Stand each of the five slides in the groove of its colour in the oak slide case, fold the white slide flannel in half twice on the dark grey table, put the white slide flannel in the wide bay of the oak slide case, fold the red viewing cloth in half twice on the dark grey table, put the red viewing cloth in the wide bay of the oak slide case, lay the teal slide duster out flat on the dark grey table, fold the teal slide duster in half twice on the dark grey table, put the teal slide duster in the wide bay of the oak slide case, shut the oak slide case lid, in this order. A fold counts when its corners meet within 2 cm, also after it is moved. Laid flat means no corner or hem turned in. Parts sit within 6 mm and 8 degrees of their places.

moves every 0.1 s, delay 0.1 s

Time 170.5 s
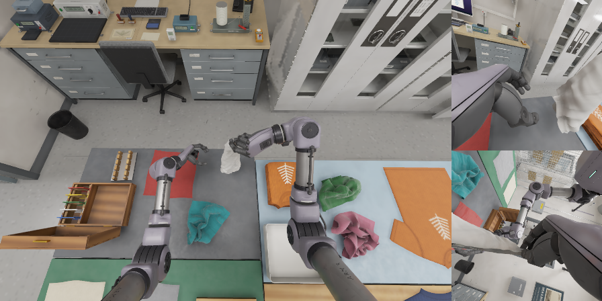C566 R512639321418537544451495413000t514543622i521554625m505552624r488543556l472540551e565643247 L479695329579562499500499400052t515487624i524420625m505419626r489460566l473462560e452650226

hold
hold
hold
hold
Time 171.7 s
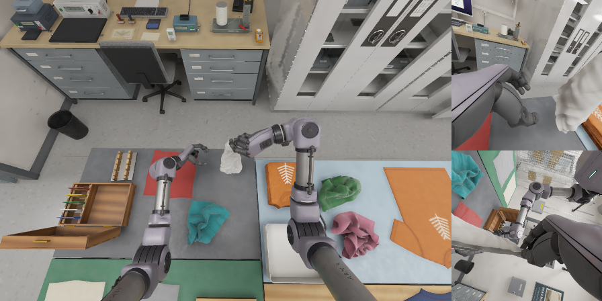C566 R512639321418537544451495413000t514543622i521554625m505552624r488543556l472540551e565643247 L479695329579562499500499400052t515487624i524420625m505419626r489460566l473462560e452650226

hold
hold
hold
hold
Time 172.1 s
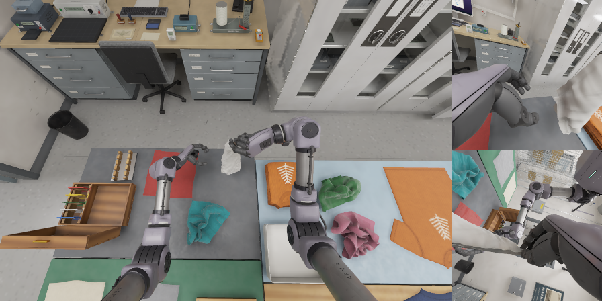C566 R512639321418537544451495413000t514543622i521554625m505552624r488543556l472540551e565643247 L479695329579562499500499400052t515487624i524420625m505419626r489460566l473462560e452650226

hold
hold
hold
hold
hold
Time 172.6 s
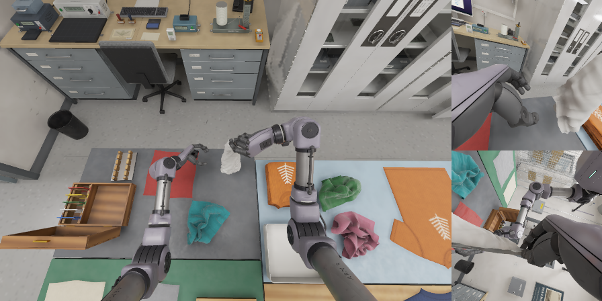C566 R512639321418537544451495413000t514543622i521554625m505552624r488543556l472540551e565643247 L479695329579562499500499400052t515487624i524420625m505419626r489460566l473462560e452650226

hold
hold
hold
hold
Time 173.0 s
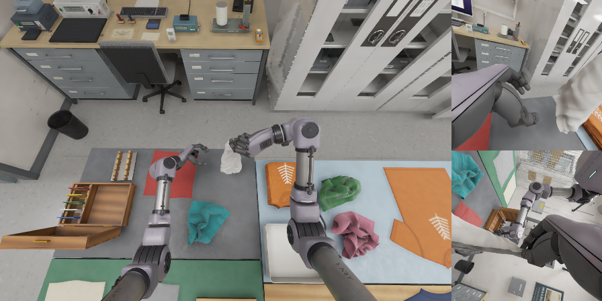C566 R512639321418537544451495413000t514543622i521554625m505552624r488543556l472540551e565643247 L479695329579562499500499400052t515487624i524420625m505419626r489460566l473462560e452650226

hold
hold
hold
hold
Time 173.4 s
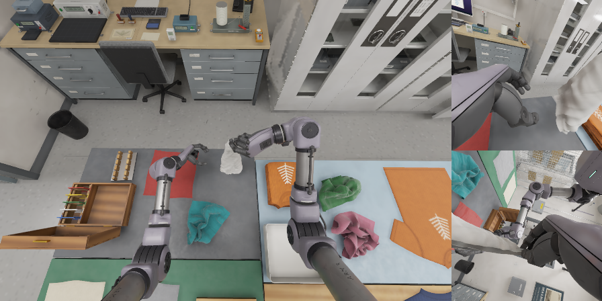C566 R512639321418537544451495413000t514543622i521554625m505552624r488543556l472540551e565643247 L479695329579562499500499400052t515487624i524420625m505419626r489460566l473462560e452650226

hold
R500499498 L502498501501503500500t500498500i500502500m500503500
R500497495 L504496501501505501500t500495500i500505500m500505500
R500496494 L505495501501507501500t500499500i500501500m500501500
R500496493500499500500 L506495500500508501500t500492499i500504499m500504499r500500499l500500499
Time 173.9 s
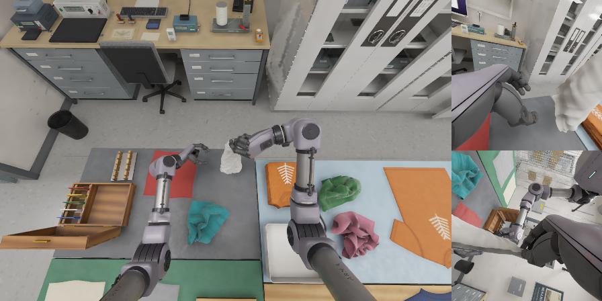C566 R512638320418537544451495413000t514543622i521554625m505552624r488543556l472540551e565644246 L480694329578562496495500400046t515484624i523423625m505423626r489460566l473462560e451649228

R499495493 L506494501500508501500t499500500i500502500m500502500r500500501l500501500
R499495493500499500500 L507494501501508501500t500498500i500502500m500502500r500500501l500501500
R499495492500499500500 L508493501501510501500t501489499i500506500m500506499r500500498l500500498
R499495492500499500500 L508493500501510501500t500500501i500501500m500499500r500501500l500499500
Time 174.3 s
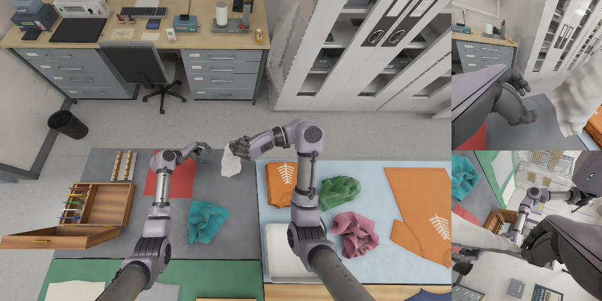C566 R511636317418537543452495412000t514543622i521554625m505552624r488543556l472540551e565645244 L483692329576564487483501402041t515481624i523425625m505425625r489460566l473463559e451648232

R499494492500499500500 L508493501501510501500i500499500m500498500r500500501
R500494491500499500500 L508493500501511501500r500500501
R500494491500498500500 L509492501501511502500
R499494491 L509492501501511502500
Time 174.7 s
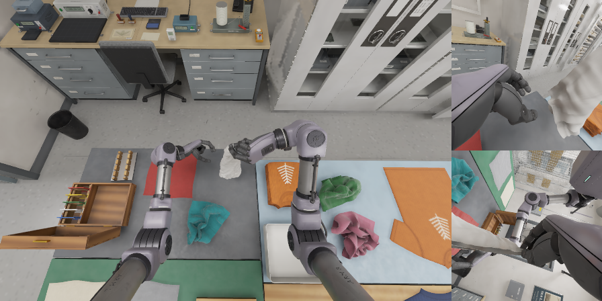C566 R511633313417538542453495412000t514543622i521554625m505552624r488543556l472540551e565645243 L486689329572565476467502406041t515481625i523425625m505425625r489460566l473462559e452645238

R499494491 L509493500501512501500
R499494490500499500500 L508493500501512501500
R499494490 L509492500501512502500
R500494491500499500500 L509492499501512502500
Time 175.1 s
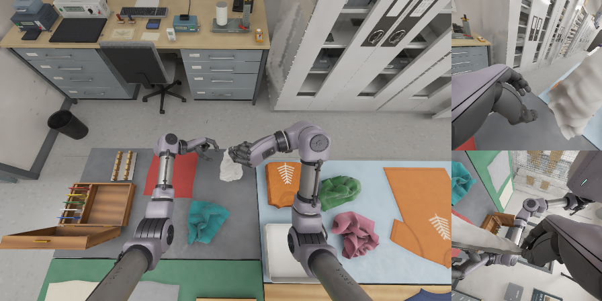C566 R511631309417538541454495411000t514543622i521554625m505552624r488543556l472540551e566646241 L490686329565567465451502413041t515481625i523425625m505425625r489460566l473462559e453641245

R499493490500498501500 L509492498501512501500
R499493490 L509493497501512501500
R499493490500499500500 L509493496501512502500
R500494491500499500500 L508493496501511502500
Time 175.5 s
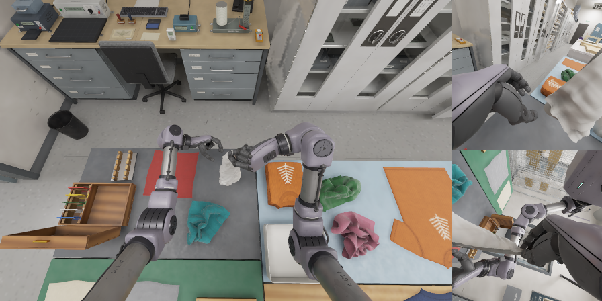C566 R511628304416537539456495410000t514543622i521554625m505552624r488543556l472540551e566647239 L494683327557569455436503423041t515481625i523425625m505424625r489460566l473462559e456637252

R499494491 L508493496501511502500
R499494491500498500500 L508493495501511502500
R499494491 L508493494500511501500
R500494491 L508493494500511501500
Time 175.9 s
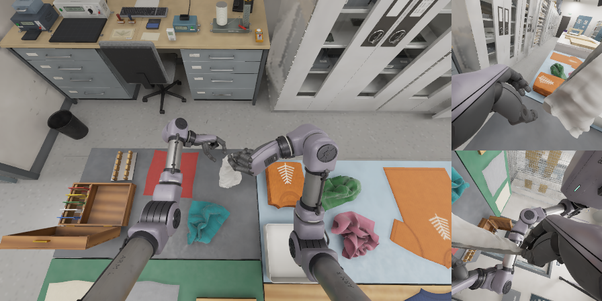C566 R510625300415537538458495410000t514543622i521554625m505552624r488543556l472540551e566647238 L497680325547571448424502435041t515481625i523425625m505424625r489460566l473462559e459633256

R500494491500499500500 L508494494501511501500
R500495492 L507495494501510501500
R499495493500499500500 L506495494501510501500
R499495493 L506495494501509501500
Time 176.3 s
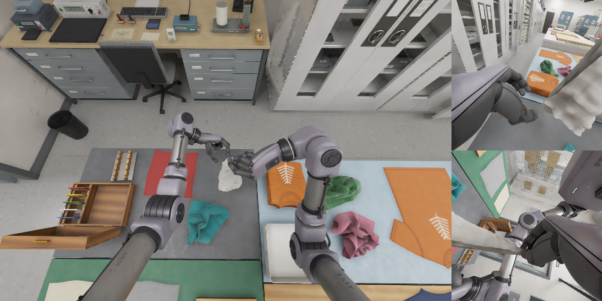C566 R510623297415537537458495409000t514543622i521554625m505552624r488543556l472540551e567648237 L500677322537573442415501448041t515481625i523425625m505424625r489460566l473462559e462630260

R499495493500499500500 L506495495500508501500
R500496493 L506496494500508501500
R500496494500499500500 L505496495501507501500
R500496495 L504497496501506501500
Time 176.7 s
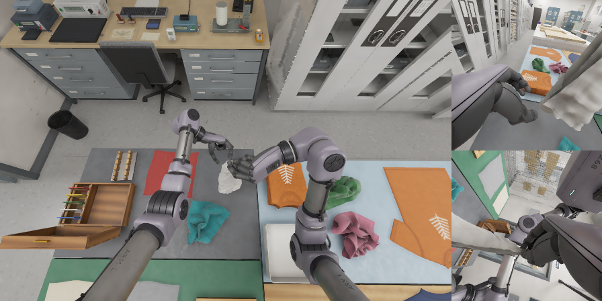C566 R510621294415537536459495409000t514543622i521554625m505552624r488543556l472540551e567648236 L502675319528574438409500459041t515481625i523425625m505424625r489460566l473462559e465627262

R499498497 L502498498
hold
hold
hold
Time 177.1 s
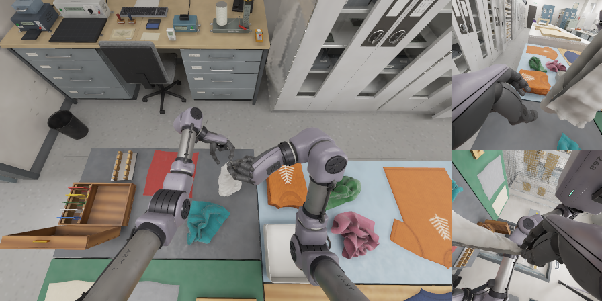C566 R510620292414538536460495409000t514543622i521554625m505552624r488543556l472540551e567648236 L503675319525574438407500462041t515481625i523425625m505424625r489460566l473462559e467626263

hold
hold
hold
hold
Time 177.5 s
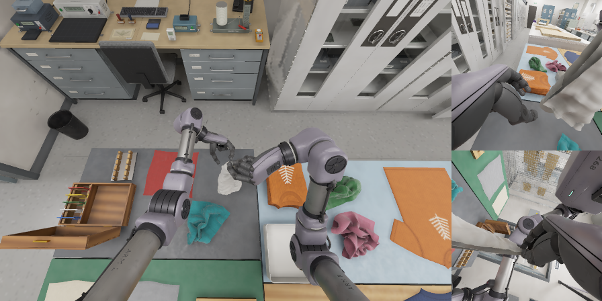C566 R510620292414537536460495409000t514543622i521554625m505552624r488543556l472540551e567648236 L503675319525574438407500462041t515481625i523425625m505424625r489460566l473462559e467626263

hold
hold
hold
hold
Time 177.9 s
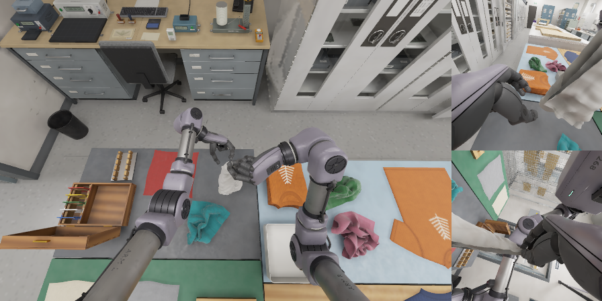C566 R510620293414537536460495409000t514543622i521554625m505552624r488543556l472540551e567648236 L503675319525574438407500462041t515481625i523425625m505424625r489460566l473462559e467626263

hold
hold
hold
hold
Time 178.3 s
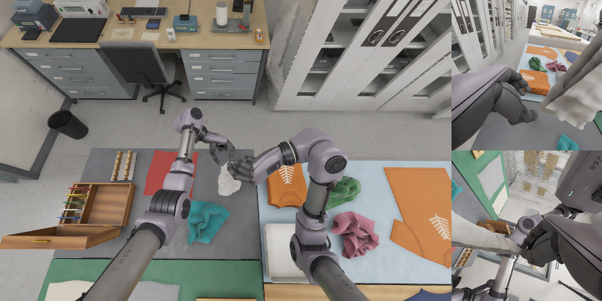C566 R510620293414537536460495409000t514543622i521554625m505552624r488543556l472540551e567648236 L503675319525574438407500462041t515481625i523425625m505424625r489460566l473462559e467626263

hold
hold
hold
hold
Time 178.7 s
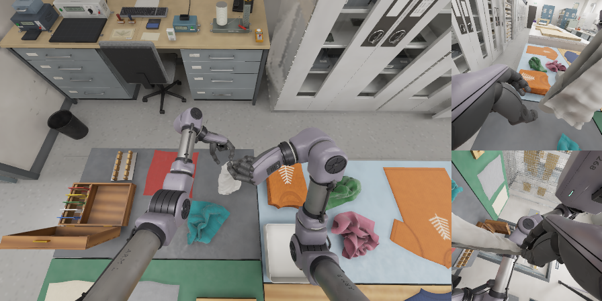C566 R510620293414537536460495409000t514543622i521554625m505552624r488543556l472540551e567648236 L503675319525574438407500462041t515481625i523425625m505424625r489460566l473462559e467626263

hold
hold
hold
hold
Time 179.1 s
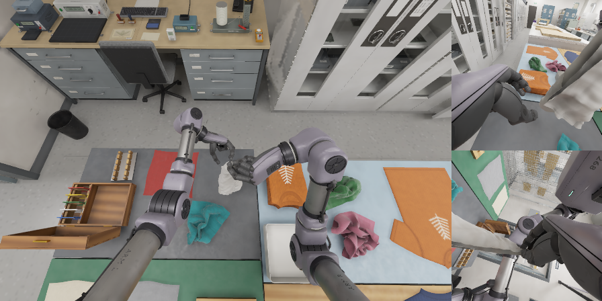C566 R510620293414537536460495409000t514543622i521554625m505552624r488543556l472540551e567648236 L503675319525574438407500462041t515481625i523425625m505424625r489460566l473462559e467626263

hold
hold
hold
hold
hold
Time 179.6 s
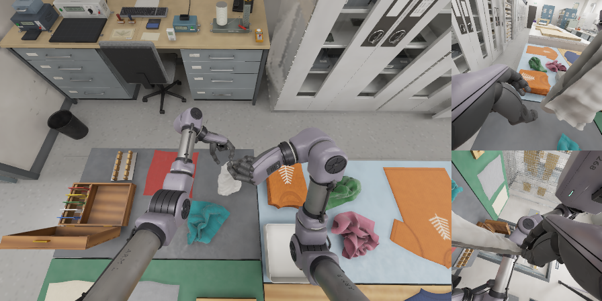C566 R510620293414537536460495409000t514543622i521554625m505552624r488543556l472540551e567648236 L503675319525574438407500462041t515481625i523425625m505424625r489460566l473462559e467626263

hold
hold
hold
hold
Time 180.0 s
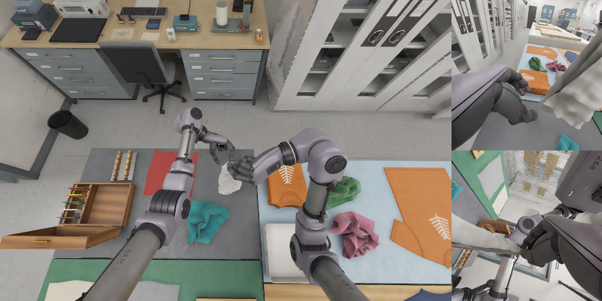C566 R510620293414537536460495409000t514543622i521554625m505552624r488543556l472540551e567648236 L503675319525574438407500462041t515481625i523425625m505424625r489460566l473462559e467626263

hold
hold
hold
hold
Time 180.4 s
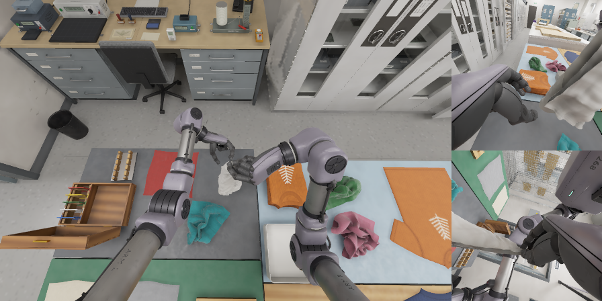C566 R510620293414537536460495409000t514543622i521554625m505552624r488543556l472540551e567648236 L503675319525574438407500462041t515481625i523425625m505424625r489460566l473462559e467626263

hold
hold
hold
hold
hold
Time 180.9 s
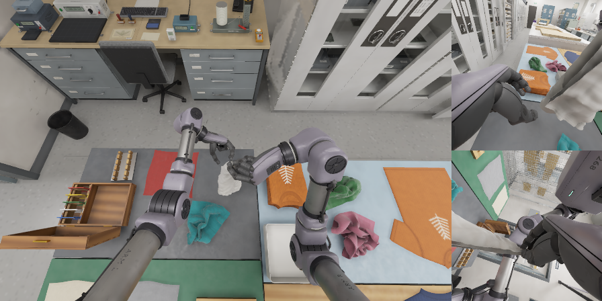C566 R510620293414537536460495409000t514543622i521554625m505552624r488543556l472540551e567648236 L503675319525574438407500462041t515481625i523425625m505424625r489460566l473462559e467626263

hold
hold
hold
L500500497499502500500t500496499i500501500m500501500
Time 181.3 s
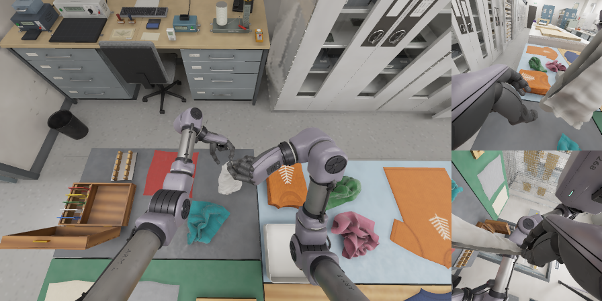C566 R510620293414537536460495409000t514543622i521554625m505552624r488543556l472540551e567648236 L503675319525574438407500462041t515481625i523425625m505424625r489460566l473462559e467626263

L500499495498505500500t500494499i500504500m500504500
L501499494498506500500i500505500m500505500
L501499493498506499500i500504500m500505500
L500499491498507499500t500498500i500501500m500501500
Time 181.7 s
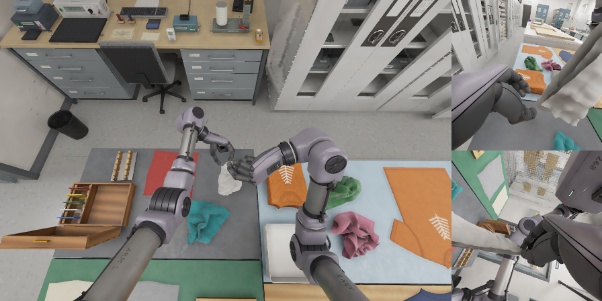C566 R510620293414537536460495409000t514543622i521554625m505552624r488543556l472540551e567648236 L503674316521573435405499469032t515476624i523429625m505429625r489460566l473462559e467624264

L500499491498508499500t501489498i500505499m500504499r500500498l500500498
L501498492497508499500t500501500i500501500m500500501r500500501l500501500
L501498491497507500500t500494499i500504499m500504499r500500499l500500499
L500498491499505500500t500505501i500498500m500499500r500500501l500500501
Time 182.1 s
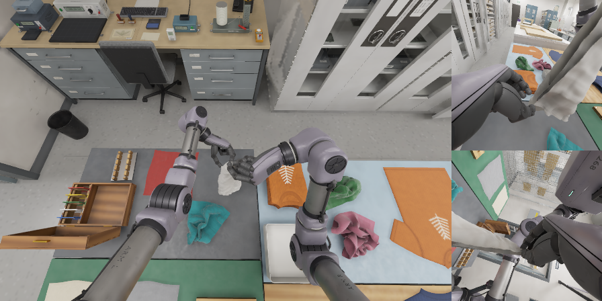C566 R510620293414537536460495409000t514543622i521554625m505552624r488543556l472540551e567648236 L503674312515570430402500479025t515472623i522432625m505431625r489460566l473463559e468622266

L500499490t500504501i500498501
L500499491i500498501
L501499492499500500500
L501499494
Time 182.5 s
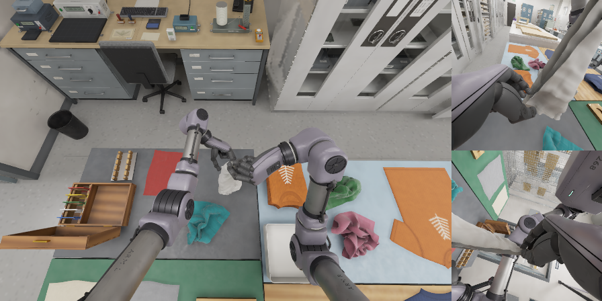C566 R510620292414537536460495409000t514543622i521554625m505552624r488543556l472540551e567648236 L503673308513570429402500482029t515475624i522431625m505431625r489460566l473462559e470625263

L501500495
hold
hold
hold
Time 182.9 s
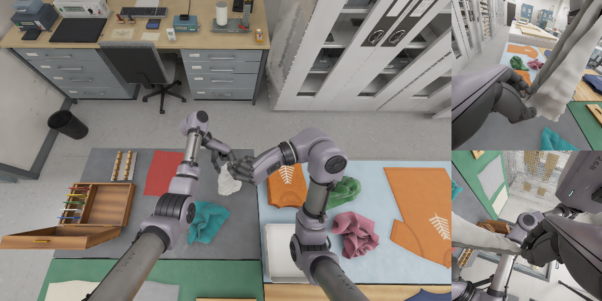C566 R510620292414537536460495409000t514543622i521554625m505552624r488543556l472540551e567648236 L503673307513569429402500482029t515475624i522431625m505431625r489460566l473462559e470627261

hold
hold
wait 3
L500500499501498500500
L500499497501495500500
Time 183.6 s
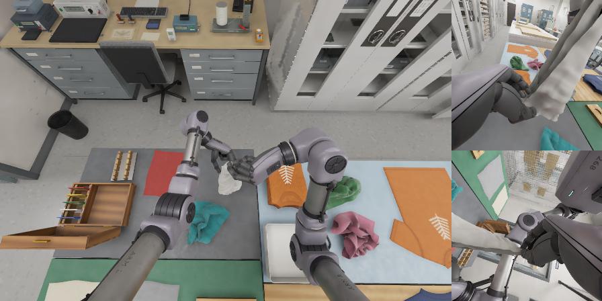C566 R510620293414537536460495409000t514543622i521554625m505552624r488543556l472540551e567648236 L503673307513569429402500482029t515475624i522431625m505431625r489460566l473462559e470627261

L500499495501494500500
L499499496501495500500
L500499498
L500499499500499500500
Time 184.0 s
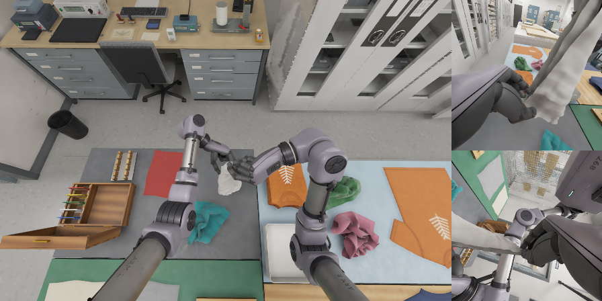C566 R510620292414537536460495409000t514543622i521554625m505552624r488543556l472540551e567648236 L503673305518570431403500475029t515475624i522431625m505431625r489460566l473462559e471632255

hold
hold
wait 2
Lt500498500i500502500m500501501
Lt500494500i499506500m500504501
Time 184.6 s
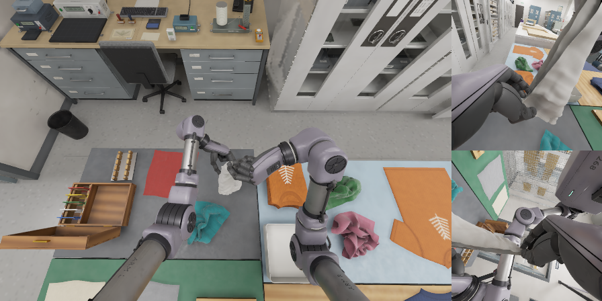C566 R510620293414537536460495409000t514543622i521554625m505552624r488543556l472540551e567648236 L503672305518570431403500474029t515475624i522431625m505431625r489460566l473462559e471632255

Lm500505500
Lt500495500i499506500m500506500
Lt500496500i499506500m500506500
Lt500496500i499506500m500505500
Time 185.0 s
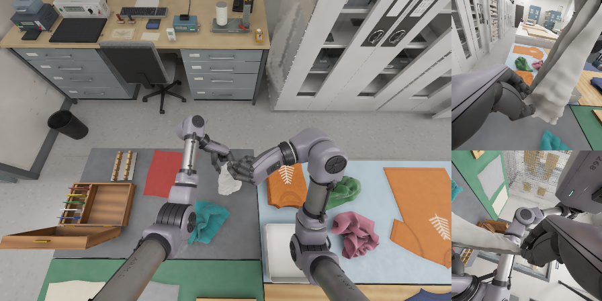C566 R510620293414537536460495409000t514543622i521554625m505552624r488543556l472540551e567648236 L503672305518570431403500474016t515469624i522438626m505437626r489460566l473462559e471632255

Lt500496500i499506500m500506500
Lt500496500i499506500m500506500
Lt500495500i499506500m500506500
Lt500495500m500506499
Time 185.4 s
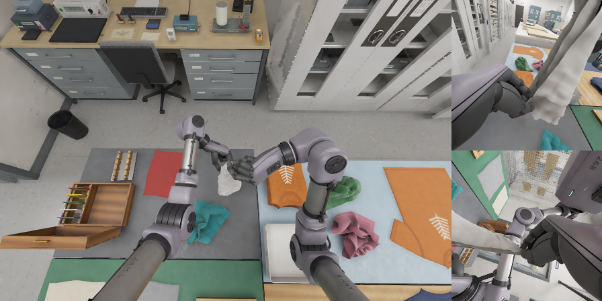C566 R510620293414537536460495409000t514543622i521554625m505552624r488543556l472540551e567648236 L503672305518570431403500474004t515464624i521446626m505444626r489460566l473462559e471632255

Lt500495500i500506499m500506500
Lt500494500i499506498m500506500
Lm500506499
Lt501488496i499508497m500505497r500500499l500500499
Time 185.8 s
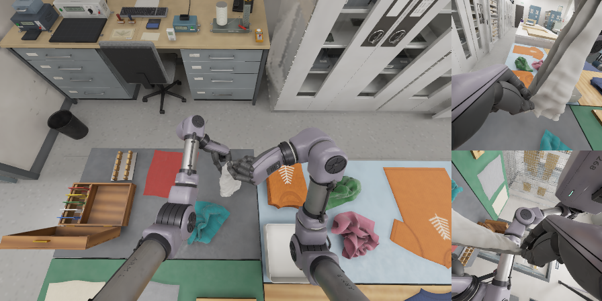C566 R510620293414537536460495409000t514543622i521554625m505552624r488543556l472540551e567648236 L503673305518570431403500474000t515463626i521448626m505450627r489460566l473462559e471632255

Lt502478492i499513495m500509494r500500497l500500497
Lt503472489i499516494m500512493
Lr500500497l500500498
Lt503472489r500500497l500500498
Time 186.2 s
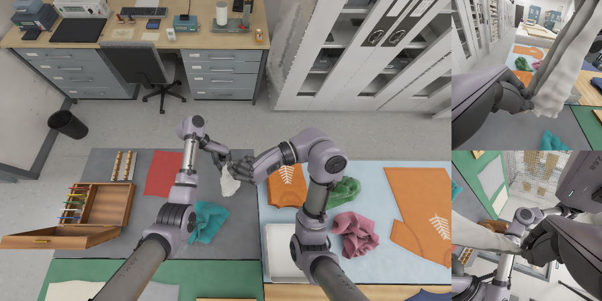C566 R510620293414537536460495409000t514543622i521554625m505552624r488543556l472540551e567648236 L503672305518570431403500474000t515463626i521450626m505452625r489460563l473462557e471632255

Lr500500497l500500498
Lr500500497l500500498
Lr500499497l500499498
Lr500499497l500499498
Ll500499498
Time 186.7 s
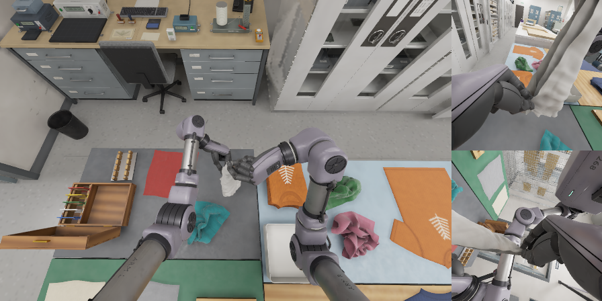C566 R510620293414537536460495409000t514543622i521554625m505552624r488543556l472540551e567648236 L503672305518570431403500474000t515463626i521450625m505453625r489460559l473462554e471632255

Lr500499498l500499498
hold
Lr500499499l500499499
Lr500499499
hold
R501500500499500500500 L500500501t504468486i499516493m500511493
R502502502497502500500 L498500502501499501500t504466484i499518492m500512492
